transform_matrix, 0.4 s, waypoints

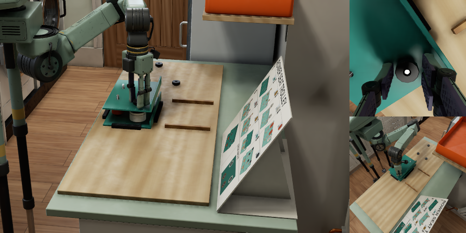R 547 -143 97, 0 0 -100, 71 -70 0, 36. Base. Camera 617 -1783 796, 2 91 -42, 100 -2 2
matrix: 0.703 0.711 0.000 0.547 0.711 -0.703 0.001 -0.143 0.001 -0.001 -1.000 0.097; gripper: 0.036
base: 0.000 0.000 0.000

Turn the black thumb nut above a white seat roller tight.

matrix: 0.873 0.487 0.001 0.546 0.487 -0.873 0.003 -0.143 0.002 -0.002 -1.000 0.097; gripper: 0.018
